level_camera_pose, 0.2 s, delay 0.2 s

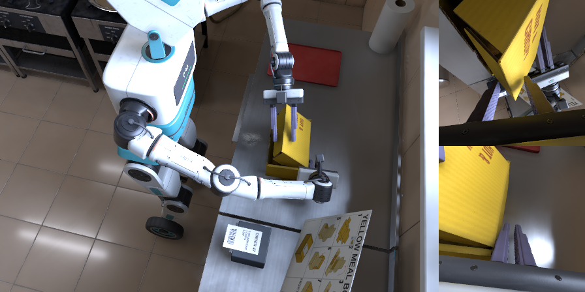R 315 1303 658, 12 70 71, 99 0 -17, 11. L 196 1180 697, 3 62 -79, 96 -25 -15, 52. Base. Camera 2185, -2 87 49, 100 2 0
R579826415512570571599500483011 L549795424503562421596475485052 B500500500

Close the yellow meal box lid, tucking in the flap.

R579826414 L547800425510560421592465485049
